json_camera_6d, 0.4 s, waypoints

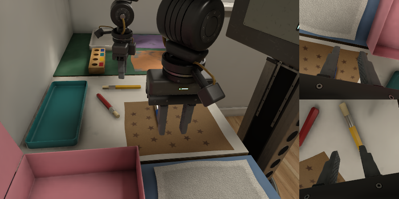R -99 -100 765, -6 81 58, 7 -57 82, 36. L 46 56 419, -6 82 57, -99 3 -14, 34. Base. Camera 441, 6 -82 -57
{"right": {"position": [-0.099, -0.100, 0.765], "rotation": [-0.995, -0.095, 0.023, 0.074, -0.574, 0.816], "gripper": 0.036}, "left": {"position": [0.046, 0.056, 0.419], "rotation": [0.134, 0.573, -0.808, -0.989, 0.032, -0.142], "gripper": 0.034}, "base": [0.000, 0.000, 0.000]}

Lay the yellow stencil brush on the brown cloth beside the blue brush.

{"right": {"position": [-0.116, -0.115, 0.785], "rotation": [-0.992, 0.018, -0.121, -0.110, -0.567, 0.817], "gripper": 0.036}, "left": {"position": [0.046, 0.056, 0.419], "rotation": [0.134, 0.573, -0.808, -0.989, 0.032, -0.142], "gripper": 0.034}, "base": [0.000, 0.000, 0.000]}
